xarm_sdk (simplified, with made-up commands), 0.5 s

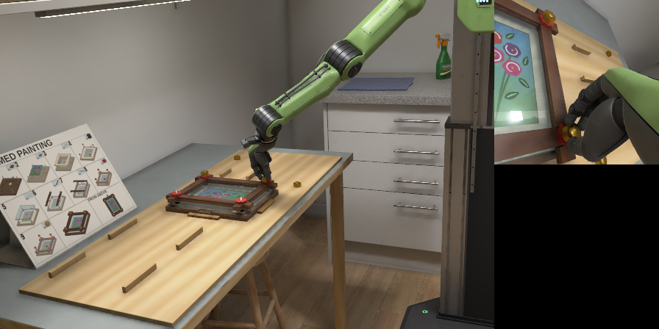R 328 -602 81, -16 14 -98, -66 -75 0, 13, tips 11 32 124, 25 58 125, 6 62 125, -10 43 56. Base. Camera 1850 87 648, -86 -42 -30, -42 91 -7
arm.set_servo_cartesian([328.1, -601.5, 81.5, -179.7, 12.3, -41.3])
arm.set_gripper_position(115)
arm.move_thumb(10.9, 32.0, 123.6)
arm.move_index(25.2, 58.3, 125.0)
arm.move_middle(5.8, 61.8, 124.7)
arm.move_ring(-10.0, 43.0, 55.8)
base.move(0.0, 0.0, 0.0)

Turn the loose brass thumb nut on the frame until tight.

arm.set_servo_cartesian([325.5, -600.2, 78.2, -179.8, 12.4, -41.8])
arm.set_gripper_position(129)
arm.move_thumb(11.2, 30.3, 123.2)
arm.move_index(25.5, 60.0, 124.8)
arm.move_middle(5.4, 63.2, 124.7)
arm.move_ring(-10.0, 42.8, 55.6)
